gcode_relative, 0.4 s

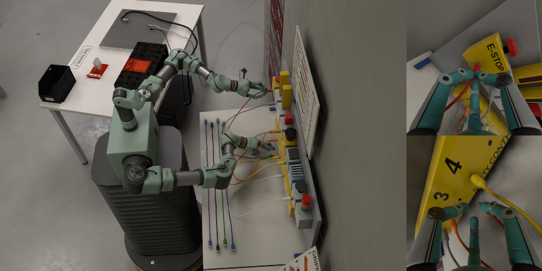R 632 110 854, 84 0 -54, -54 0 -84, 26, tips 0 -21 147, 18 10 147, -18 11 147. L 631 362 1034, 94 0 -33, 33 0 94, 2, tips 0 8 144, 8 -4 145, -8 -4 145. Base. Camera 447 -1100 2553, -7 62 -78, 99 -2 -11

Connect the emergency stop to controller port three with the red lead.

T1 G91 G1 X-0.6 Y-0.8 Z-6.1 A0.1 B6.0 C0.0 S28.7
T1 M100 (index) 0.9 0.1 0.0
T2 G91 G1 X0.0 Y0.0 Z0.0 A0.0 B0.0 C0.0 S0.0
